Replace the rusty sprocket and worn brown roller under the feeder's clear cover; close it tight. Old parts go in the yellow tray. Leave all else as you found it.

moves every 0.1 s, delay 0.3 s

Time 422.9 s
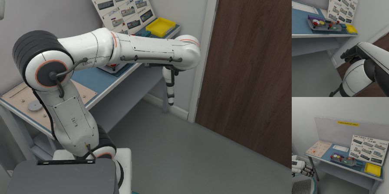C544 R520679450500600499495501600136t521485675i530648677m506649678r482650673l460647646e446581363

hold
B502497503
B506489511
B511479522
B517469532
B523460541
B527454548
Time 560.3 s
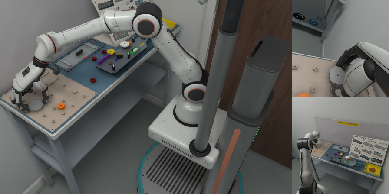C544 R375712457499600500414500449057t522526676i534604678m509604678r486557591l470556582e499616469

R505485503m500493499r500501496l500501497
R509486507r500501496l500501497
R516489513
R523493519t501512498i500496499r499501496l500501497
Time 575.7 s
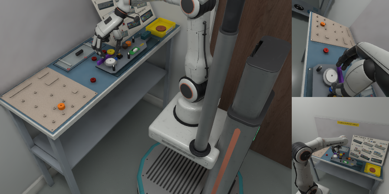C544 R451696533501600500407501463053t521529676i534603678m509603678r486557594l469556584e542600475

R499501519501532500500
R499501518502532501500
R500501516502528501500
R500500514502524500500
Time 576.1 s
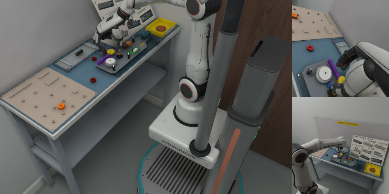C544 R451697540501600498400501505053t521529676i534603678m509603678r486557594l470555585e546599470

R500500511501519500500
R499500508501514500500
R500502506502510500500
R500502503502506500500
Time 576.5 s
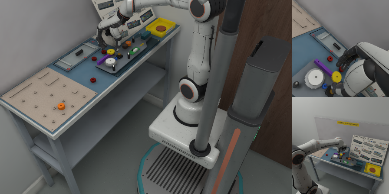C544 R450697547501600499410501544053t521529676i534603678m509603678r486557594l470555585e548599467

hold
hold
hold
hold
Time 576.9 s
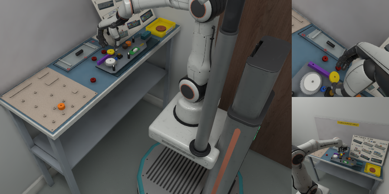C544 R450698550501600500417501556053t521529676i534603678m509603678r486557594l470555585e548599466

hold
R501500500
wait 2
R502505499
R502510499
R502512499
R501509500
